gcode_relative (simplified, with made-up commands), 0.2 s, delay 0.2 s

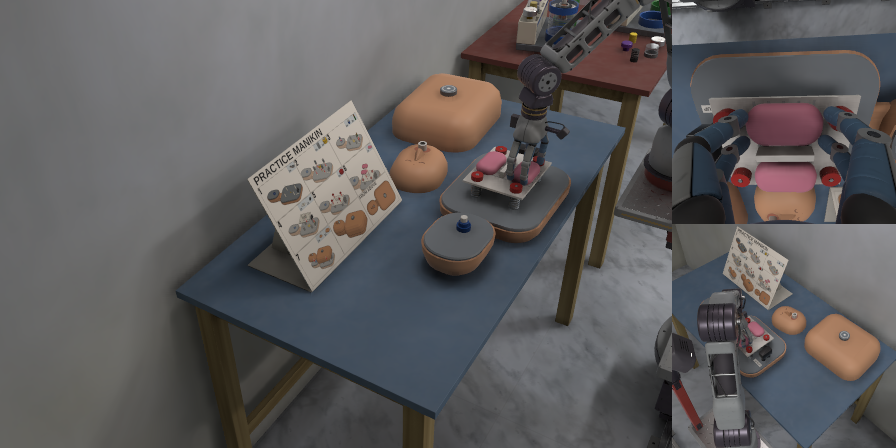R 614 354 126, 2 -1 -100, 2 100 -1, 85, tips 18 -48 147, 18 53 148, -18 50 147, -18 -51 149. Base. Camera 129 1859 1108, 47 -65 -60, -83 -55 -5

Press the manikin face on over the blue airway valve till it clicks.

G91 G1 X23.2 Y-1.0 Z13.7 A-0.5 B0.3 C3.1 S110.7
M100 (thumb) 0.0 -7.2 0.1
M100 (index) 0.0 6.5 -0.5
M100 (middle) 0.0 7.1 0.3
M100 (ring) 0.0 -3.6 -0.2
